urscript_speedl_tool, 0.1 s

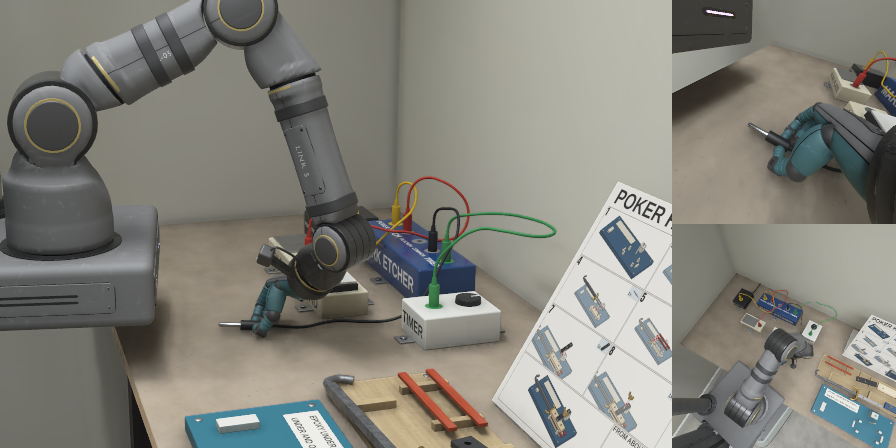R -108 560 1433, -51 86 -8, -15 0 99, 4, tips 15 26 90, 16 48 91, 5 37 61. Base. Camera 558, 0 27 96, 100 -1 0

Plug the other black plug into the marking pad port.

speedl(in_tool([0.000, 0.000, 0.000, 0.00, 0.00, 0.00]), a=5)
rq_move(255)
set_thumb([0.000, 0.000, 0.000])
set_index([0.000, 0.000, 0.000])
set_middle([0.000, 0.000, 0.000])
set_base([0.000, 0.000, 0.00])
